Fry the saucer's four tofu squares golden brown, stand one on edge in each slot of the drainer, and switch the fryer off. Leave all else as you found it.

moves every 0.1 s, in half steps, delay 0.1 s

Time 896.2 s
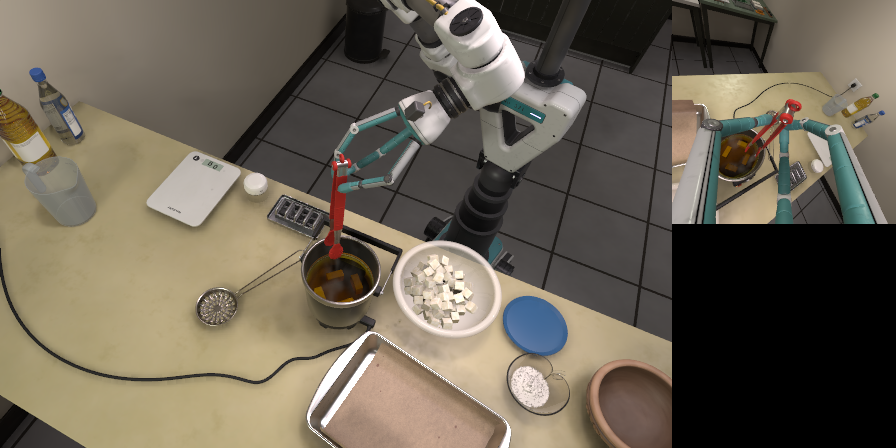C555 R508662385423560477472500596010t500474699i504502698m496503699e534628485

hold
hold
hold
hold
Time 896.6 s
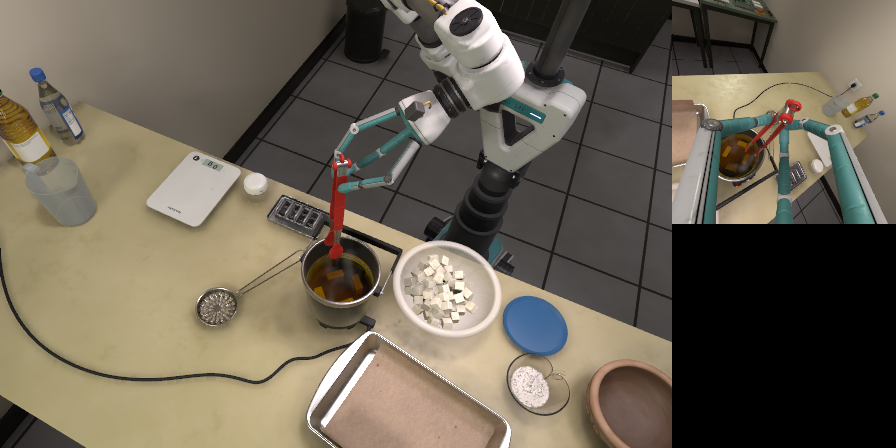C555 R508662385423560477472500596010t500474699i504502698m496503699e534628485

hold
hold
hold
hold
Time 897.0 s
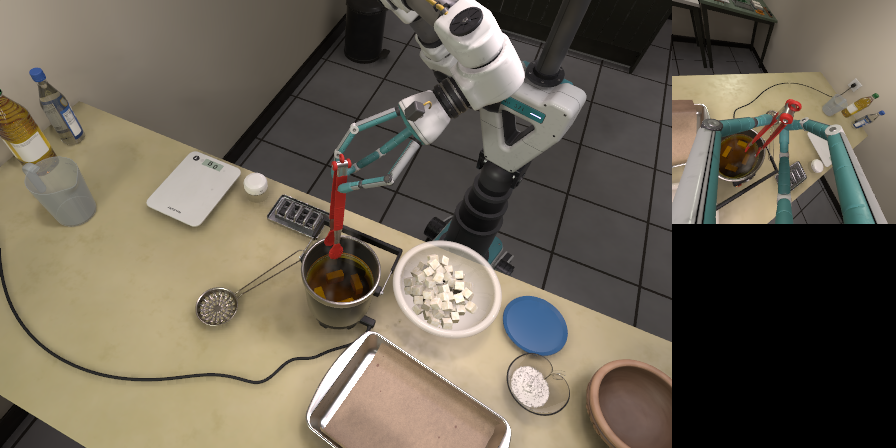C555 R508662385423560477472500596010t500474699i504502698m496503699e534628485

hold
hold
hold
hold
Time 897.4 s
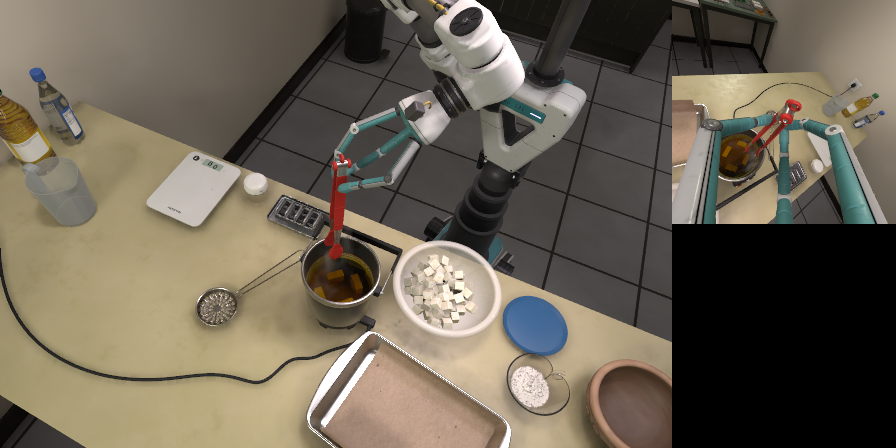C555 R508662385423560477472500596010t500474699i504502698m496503699e534628485

hold
hold
hold
hold
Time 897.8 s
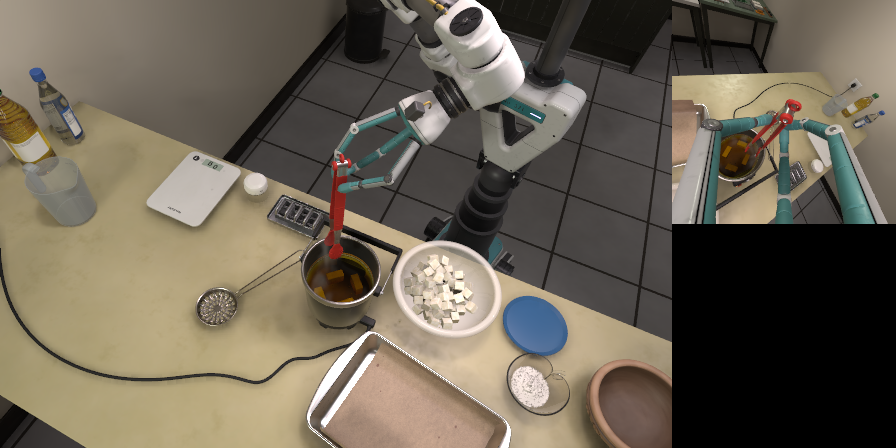C555 R508662385423560477472500596010t500474699i504502698m496503699e534628485

hold
hold
hold
hold
